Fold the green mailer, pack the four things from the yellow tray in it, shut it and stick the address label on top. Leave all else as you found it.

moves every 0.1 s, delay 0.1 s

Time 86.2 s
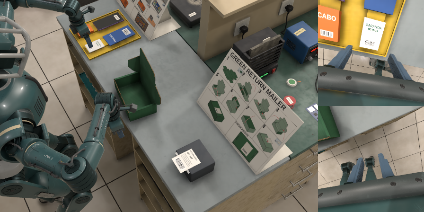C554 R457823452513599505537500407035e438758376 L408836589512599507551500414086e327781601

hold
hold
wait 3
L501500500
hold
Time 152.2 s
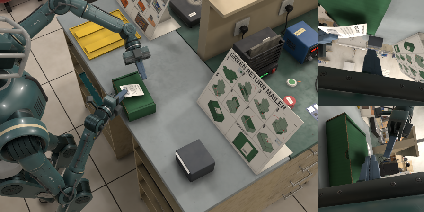C554 R460827505550518585514402512000e399861407 L480821516533549419593500537000e395759566

R501509504500496500500 L490522498500498501500
R502511506500496500500 L487528497500497500500
R501511506500496500500 L489526497500497500500
R501511506500495500500 L492521498500498500500
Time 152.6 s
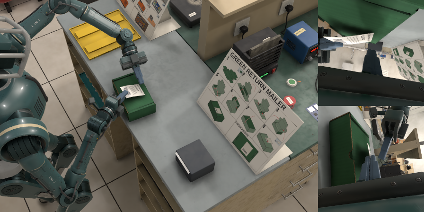C554 R460831507546518587514402513000e401860404 L475831514535549420591500540000e394762570

R502511505500495500500 L497515500
L499512500
L500510500
R499500500 L500507500
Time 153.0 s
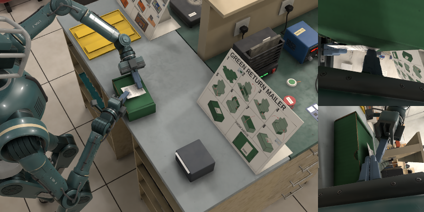C554 R461834508542518589513402514000e404859402 L474835514536549420591500541000e394765571

hold
hold
L499505500
R499500500499500500510 L499504500
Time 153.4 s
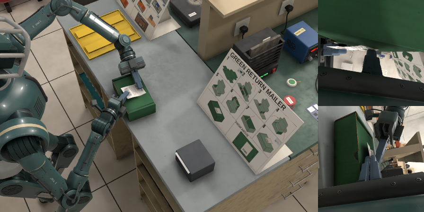C554 R461834508542518589513402513000e404859402 L474835514536548420591500541000e394766571

R499500500499500500508 L500504500
hold
hold
R499499498
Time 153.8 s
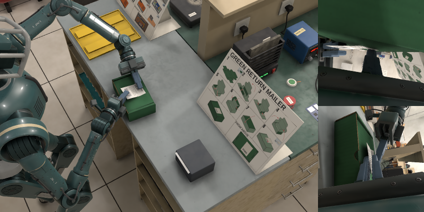C554 R461834508542518589513402514007e404859402 L474836514536548420591500541000e394766571

R494497488
R490495477500500500534e490498478
R492492468e491494469
R500489463e498488463 L498502500
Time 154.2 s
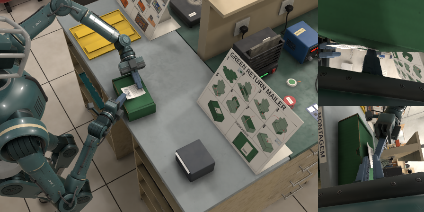C554 R458832502542518589513402514014e402859397 L474836514536548420591500541000e394766571

R511486458e508478455 L492497497
R520483454e513469450 L486491494
R524480452e513461448 L483493491
R523481455e509459452 L483501492
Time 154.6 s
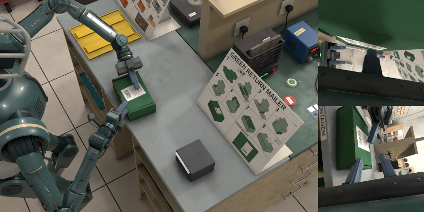C554 R463826484542519589514402514041e404850380 L471833513536549420591500541000e392763572

R515488472e505472470 L489508495
R506495489e502489488 L496509499
Re500500499 L500507500
L499502500
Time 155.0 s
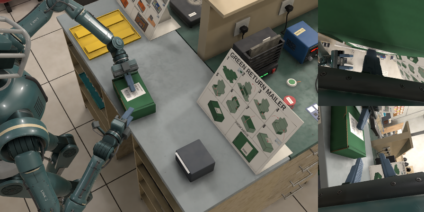C554 R468822474542518589514402514041e406839366 L467836511536549420591500541000e391763574

L493496497
L486491494
L483493492
R500500500 L483502492
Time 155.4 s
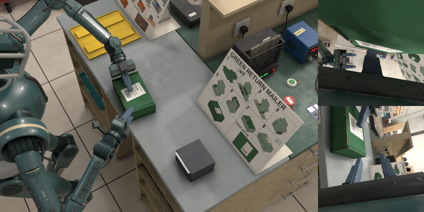C554 R468822474542518589513402514041e406839366 L462834509536549421591500541000e388760575

L490508496
L496510499
hold
L500503500
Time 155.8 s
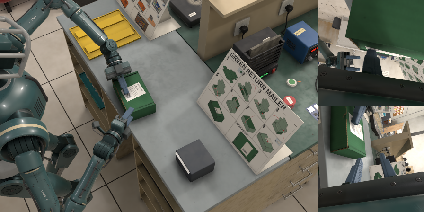C554 R468822474542518589513402514041e406839366 L459836508536549420591500541000e387762577

hold
hold
L500504500
L500506500
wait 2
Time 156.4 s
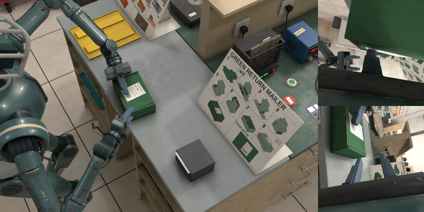C554 R468822474542518589513402514041e406839366 L459836507536548420591500541000e387762577

hold
L497491506
L493477514500500500540
L485471525497500498500
L478478535493500497500
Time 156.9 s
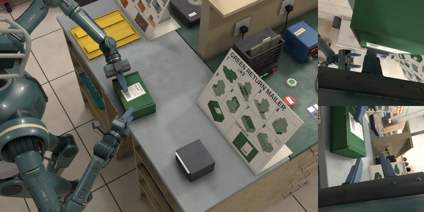C554 R468822474542518589514402514041e406839366 L458830511536548420591500541007e381757580

L473483542491500496500e459507531
L472485544490500496500e455514532
L471485544490501496500e454517529
L472487542491501496500e457518523
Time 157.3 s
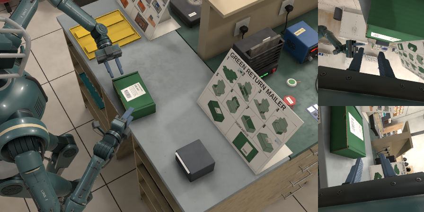C554 R468822474542518589513402514041e406839366 L447823528539535415591500542040e363762592

L483492527494500497500e473512513
L494497510e491505504
Le501501500
hold
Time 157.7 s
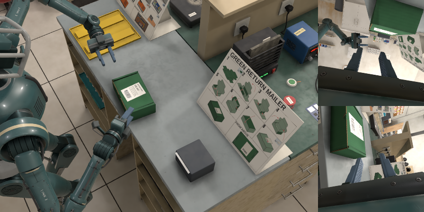C554 R468822474542518589513402514041e406839366 L440820538540527412591500541040e356765596

R501499498500500500519
R507493483
R514487467e498466470
R518483459e494463469
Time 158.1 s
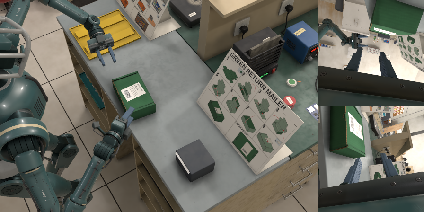C554 R470820470542518589513402514056e406832360 L441820538540527412591500541040e356765596

R517483461e491474479
R511489476e493488490
R504496491e497497497
hold
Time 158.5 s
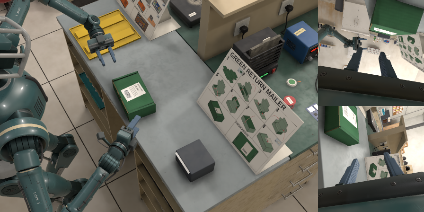C554 R475814457542518589513402514060e403825354 L441820537540527412591500541040e356765596

hold
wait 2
R499500501
hold
hold
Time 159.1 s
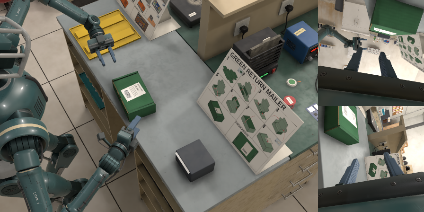C554 R475814457542518589513402514060e403825354 L441820537540527412591500541040e356765596

hold
hold
hold
hold
